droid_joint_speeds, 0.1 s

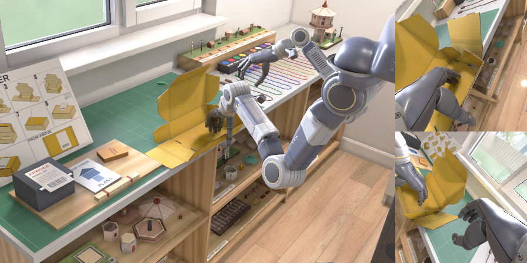R joints 24 31 -16 96 41 -83 -31, 558 -175 915, 18 16 -97, 79 56 24, 40, tips 15 21 124, 21 75 125, 4 77 125, -13 78 121, -28 79 109. L joints 1 26 -26 84 16 -74 -9, 522 28 783, -5 4 -100, -83 56 7, 95, tips 15 9 124, 21 -104 124, 4 -98 127, -13 -104 122, -28 -102 103. Torso joints 547. Base. Camera -199 1167 1572, 51 -70 -50, -78 -62 6

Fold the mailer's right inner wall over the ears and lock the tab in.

[-0.34, 0.21, -0.11, 0.02, -0.73, -0.01, 1.03, 0.53, 0.000, 0.000, 0.000, 0.000, 0.000, 0.000, 0.000, 0.000, 0.000, 0.000, -0.012, 0.000, 0.000, 0.000, 0.000, -0.04, 0.08, 0.04, 0.12, -0.07, -0.18, 0.24, 0.05, 0.000, 0.000, 0.000, 0.000, 0.000, 0.000, -0.004, -0.013, 0.009, 0.000, 0.000, 0.000, 0.000, 0.000, 0.000, 0.001, 0.000, 0.000, 0.00]
